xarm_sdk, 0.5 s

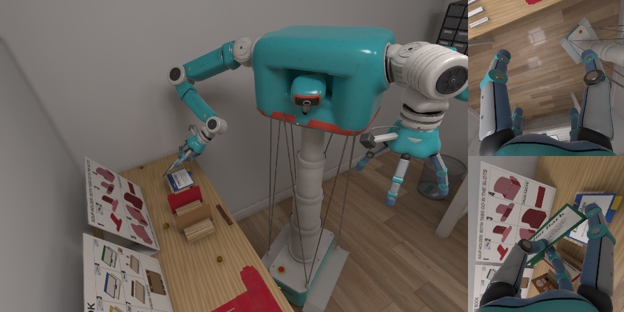R 354 -435 203, 56 -57 -60, -17 63 -76, 0, tips 0 -4 122, 77 0 121, 0 4 122, -79 0 120. L 410 336 472, 0 0 -100, 0 -100 0, 126, tips 0 73 123, 73 0 123, 0 -73 123, -73 0 123. Base. Camera 901 337 851, -61 -53 -59, -59 80 -11
right.set_servo_cartesian([354.0, -434.7, 203.3, -128.2, 14.8, -146.8])
right.set_gripper_position(0)
right.move_thumb(0.0, -4.2, 121.8)
right.move_index(76.7, 0.0, 121.0)
right.move_middle(0.0, 4.4, 122.4)
right.move_ring(-78.8, 0.0, 120.3)
left.set_servo_cartesian([409.9, 335.7, 472.1, 180.0, 0.1, 0.0])
left.set_gripper_position(850)
left.move_thumb(0.0, 72.7, 123.1)
left.move_index(72.8, 0.0, 123.1)
left.move_middle(0.0, -72.8, 123.1)
left.move_ring(-72.8, 0.0, 123.1)
base.move(0.0, 0.0, 0.0)

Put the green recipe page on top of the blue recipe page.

right.set_servo_cartesian([314.5, -478.0, 130.5, -107.8, 4.7, -122.7])
right.move_thumb(0.0, 20.2, 101.3)
right.move_index(75.9, 0.0, 121.4)
right.move_middle(0.0, -29.6, 88.4)
right.move_ring(-75.6, 0.0, 121.9)
left.set_servo_cartesian([409.7, 335.7, 472.1, 180.0, 0.1, 0.0])
